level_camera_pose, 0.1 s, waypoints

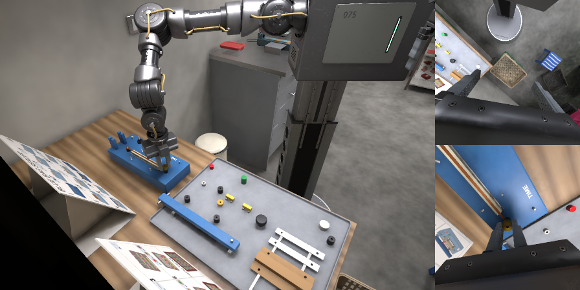R -207 625 648, 0 100 -1, 86 1 50, 20. L 536 249 600, 0 100 0, 100 0 -5, 110. Camera 714, -2 64 77, 100 2 0
R448656412500600499586501550020 L634562400500600500600500495110

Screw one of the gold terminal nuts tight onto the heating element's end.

R448656412500600500589500455014 L634562400500600500600500497110
